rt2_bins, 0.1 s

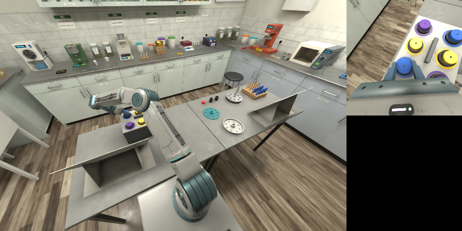R 714 171 1036, 30 -52 -80, -87 -50 -1, 40. Base. Camera -3 116 1623, 64 -30 -71, -42 -91 0

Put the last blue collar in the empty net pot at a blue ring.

0 128 128 126 128 128 128 177 128 128 128
